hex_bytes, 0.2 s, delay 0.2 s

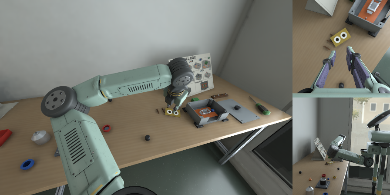R 135 360 396, 13 92 37, 71 18 -68, 31. Base. Head -16 37. Camera 491, 0 61 79, 100 0 0

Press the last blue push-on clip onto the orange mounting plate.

5F16E67C483E7B2812BEE800800800800800
